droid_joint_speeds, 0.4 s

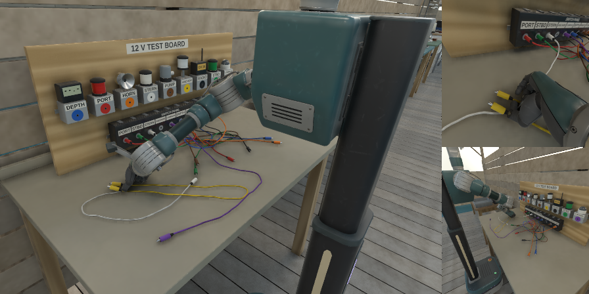R joints 59 -2 -107 73 -161 82 -26, 535 147 -3, 33 31 -89, 68 -73 -1, 7, tips 19 31 106, 18 63 107, 6 43 70, -10 41 64, -21 39 58. Torso joints 757. Base. Camera -169 574 557, 53 -71 -46, -78 -62 5

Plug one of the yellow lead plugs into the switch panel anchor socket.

[0.02, 0.00, 0.01, 0.02, 0.01, 0.02, -0.01, 0.87, -0.002, -0.007, 0.001, 0.000, 0.000, 0.000, 0.000, 0.002, 0.010, 0.000, 0.000, 0.000, -0.002, -0.001, 0.004, 0.000, 0.000, 0.000, 0.000]
